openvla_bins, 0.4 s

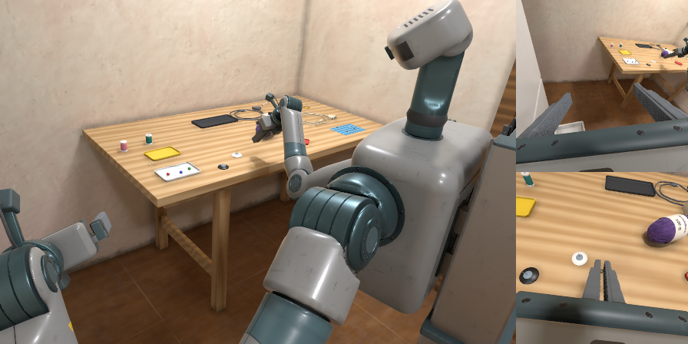R -6 -138 1598, -48 38 79, 78 -23 58, 7. L -318 109 625, -29 -2 96, 87 -42 26, 128. Base. Camera 657, 7 -90 -44

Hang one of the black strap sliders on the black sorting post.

128 128 128 128 128 128 16 128 128 128 128 128 128 255 128 131 128
